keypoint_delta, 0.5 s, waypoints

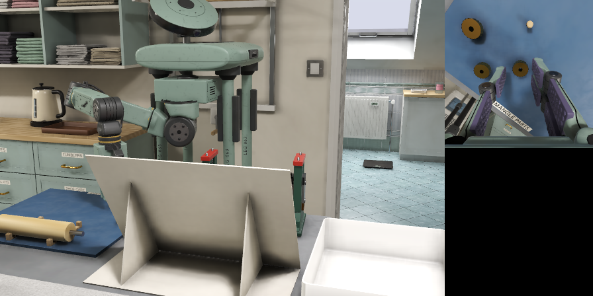R -324 444 1393, 1 100 0, -87 0 -50, 38. Base. Camera 1358, 0 22 98, 100 1 0

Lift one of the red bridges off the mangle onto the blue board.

R624371460510499481488499520 B500500500
